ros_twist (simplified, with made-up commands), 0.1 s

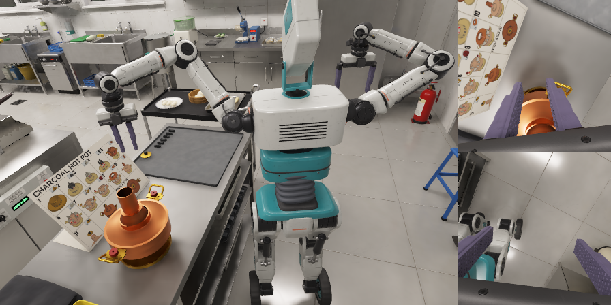R 298 -310 329, 0 0 -100, 0 -100 0, 128. L -19 647 312, 0 0 -100, 22 -98 0, 36. Base. Camera -895 227 859, 82 4 -57, -1 -100 -8

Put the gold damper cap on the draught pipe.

right_twist: {linear: {x: 0.000, y: 0.000, z: 0.000}, angular: {x: 0.00, y: 0.00, z: 0.00}}
right_gripper: {position: 0.128}
left_twist: {linear: {x: 0.000, y: 0.000, z: 0.000}, angular: {x: 0.00, y: 0.00, z: 0.00}}
left_gripper: {position: 0.036}
cmd_vel: {linear: {x: 0.035, y: 0.003}, angular: {z: -0.52}}
